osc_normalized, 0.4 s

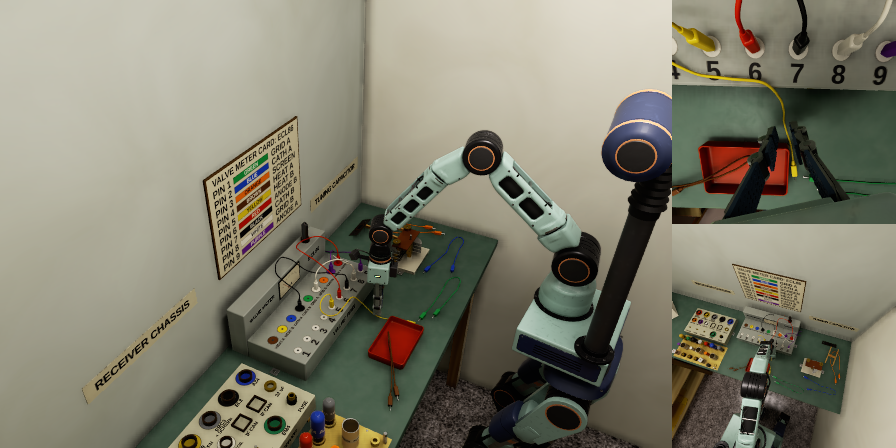R 512 142 56, -1 0 -100, 39 -92 0, 23. Base. Camera -104 1265 1226, 47 -68 -56, -83 -56 0

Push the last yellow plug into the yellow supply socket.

[-0.021, -0.016, -0.070, 0.000, 0.001, -0.041, 0.67, 0.000, 0.000, 0.000]
